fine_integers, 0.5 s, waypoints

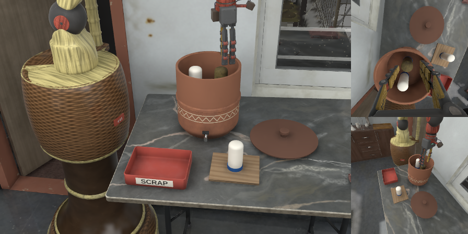R 538 212 300, 2 2 -100, 61 -79 0, 64. Camera 1056 -973 890, -44 71 -55, 86 50 -4
53811,21227,29999,-29639,-10032,-380,6372

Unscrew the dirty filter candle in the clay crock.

52408,21262,29355,-29800,-9795,122,6373
